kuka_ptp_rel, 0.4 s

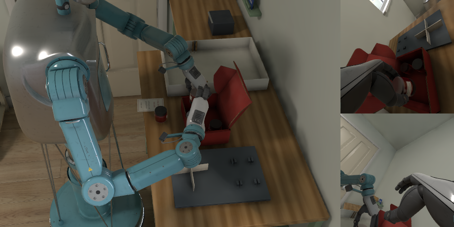R joints 9 31 -4 106 122 -54 -59, 432 -143 1094, 18 88 -45, 41 35 84, 63, tips 15 8 124, 21 86 125, 4 86 125. L joints 44 21 -57 102 28 -75 9, 476 48 933, 11 20 -97, -67 74 7, 45, tips 15 -15 124, 21 -76 125, 4 -75 125. Torso joints 390. Base. Camera 206 -1073 2049, 10 68 -73, 99 -13 1

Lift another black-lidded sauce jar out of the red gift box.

R: GRIP(64.2)
L: PTP_REL {A1 -3.53, A2 1.41, A3 10.07, A4 1.31, A5 12.88, A6 2.15, A7 5.93}
L: GRIP(30.3)
